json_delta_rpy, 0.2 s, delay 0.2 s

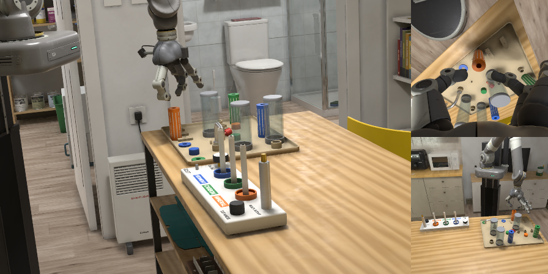R 353 354 139, 1 2 -100, 24 97 2, 47, tips 0 -36 158, 30 125 157, 0 34 160, -30 124 157. Base. Camera 951 -1618 534, -24 94 -25, 97 23 -7

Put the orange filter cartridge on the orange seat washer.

{"arm": {"position": {"x": -0.1, "y": 0.0, "z": -19.8}}}
